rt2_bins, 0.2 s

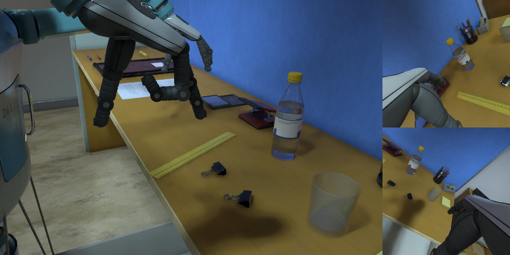R 427 -388 289, 0 0 -100, 100 0 0, 71, tips 15 -12 123, 15 105 124, 6 43 76. L 570 83 228, 0 0 -100, -100 0 0, 96, tips 15 12 123, 21 -106 124, 4 -106 125. Camera 391 -740 429, 21 89 -41, 97 -22 1

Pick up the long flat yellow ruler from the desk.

0 128 131 117 128 128 144 105 128 137 130 129 117 127 128 128 128 128 128 128 128 128 128 0 128 128 128 128 128 128 128 128 128
